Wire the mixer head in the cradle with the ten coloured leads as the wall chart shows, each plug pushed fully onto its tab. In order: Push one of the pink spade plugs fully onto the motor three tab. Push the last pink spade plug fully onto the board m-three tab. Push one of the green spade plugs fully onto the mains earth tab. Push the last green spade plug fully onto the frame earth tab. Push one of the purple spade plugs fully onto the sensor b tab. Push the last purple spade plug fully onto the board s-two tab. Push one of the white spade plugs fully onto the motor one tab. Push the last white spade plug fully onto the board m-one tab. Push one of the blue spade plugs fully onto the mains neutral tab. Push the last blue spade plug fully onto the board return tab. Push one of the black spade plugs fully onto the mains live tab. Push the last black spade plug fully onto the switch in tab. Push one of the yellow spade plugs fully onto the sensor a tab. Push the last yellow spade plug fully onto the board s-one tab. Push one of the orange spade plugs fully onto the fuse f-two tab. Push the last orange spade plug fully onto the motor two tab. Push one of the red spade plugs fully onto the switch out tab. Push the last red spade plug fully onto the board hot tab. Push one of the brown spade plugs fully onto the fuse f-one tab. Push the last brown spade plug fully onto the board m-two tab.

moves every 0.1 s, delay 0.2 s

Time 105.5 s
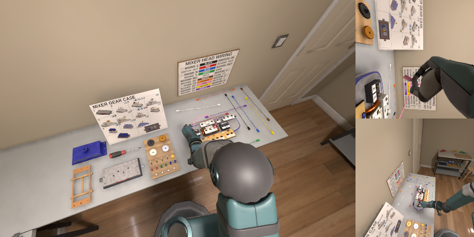C558 R522679345536567565431473567000t515543608i519552610m507546562e531565265 E582558

R484500498500497500500
R491500499
hold
hold
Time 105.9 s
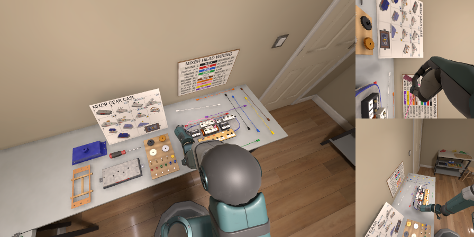C558 R513678344532567567427473562000t515543608i519552610m507546562e526565264 E582558

R500500499500500500500
hold
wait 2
B506500500
B516500500
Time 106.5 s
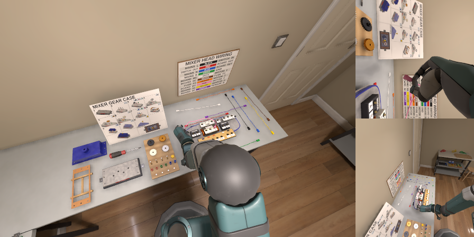C558 R513679344532567567427473562000t515543608i519552610m507546562e525565264 E582558

B528500500
B539500500
B549500500
B556500501
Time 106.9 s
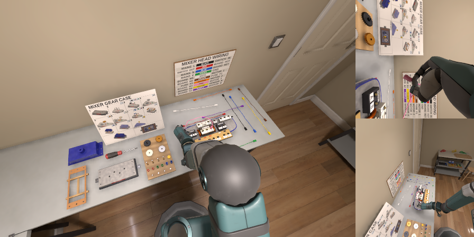C558 R513678344532567567427473562000t515543608i519552610m507546562e524565264 E582558

B561500500
B565500500
B567500500
B567500500
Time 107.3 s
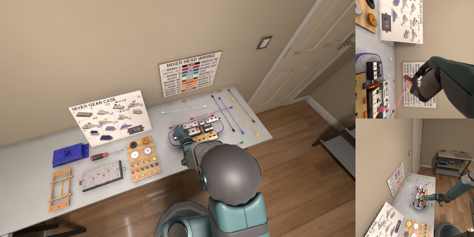C558 R513678344532567567427473562000t515543608i519552610m507546562e522565264 E582558

B564500500
B559500500
B552500500
B543500500
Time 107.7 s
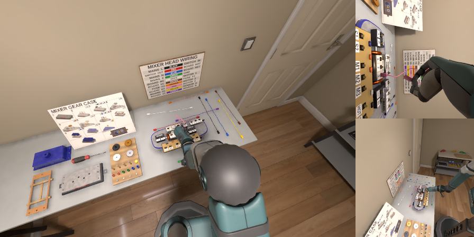C558 R513679344532567567427473562000t515543608i519552610m507546562e525565264 E582558

B533500500
B523500500
B511500500
hold
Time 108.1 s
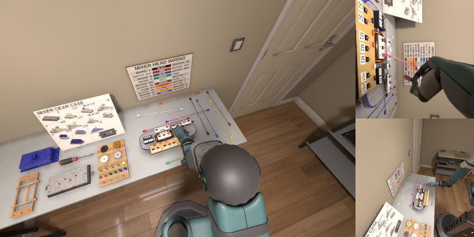C558 R512679344532567567427473562000t515543608i519552610m507546562e523565264 E582558

hold
B500500500
hold
hold
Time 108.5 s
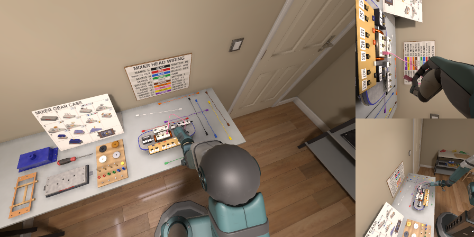C558 R513678344532567567426473562000t515543608i519552610m507546562e526565264 E582558

hold
hold
hold
hold
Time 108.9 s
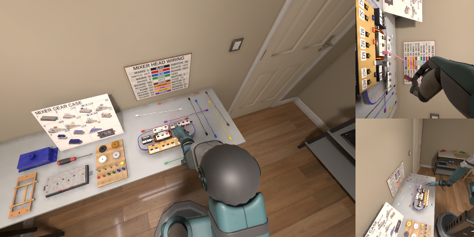C558 R513678344532567567427473562000t515543608i519552610m507546562e526565264 E582558

hold
R491500498500498500500
R483500496500497500500
R482500496500497500500
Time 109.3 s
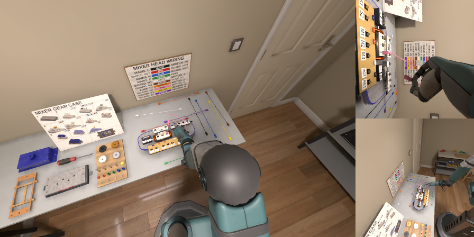C558 R513678344532567567426473562000t515543608i519552610m507546562e525565264 E582558

R486500496500497500500
R492500498
hold
hold
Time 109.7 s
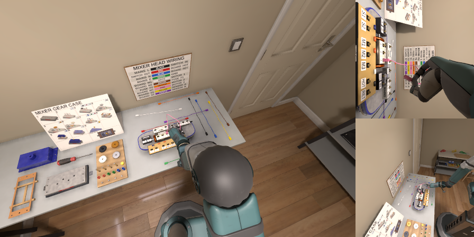C558 R506679343529567569424473559000t515543608i519552610m507546562e522565264 E582558

hold
hold
B504500503
B511500510
B519500519
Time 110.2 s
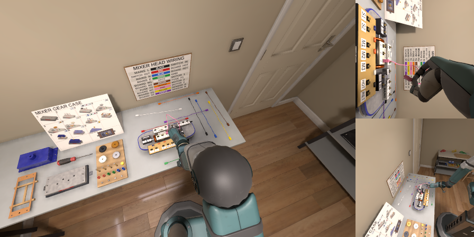C558 R505679343529567569424473559000t515543608i519552610m507546562e522565264 E582558

B527501526
R500499499 B535501533
B542502539
R500500500 B549502546
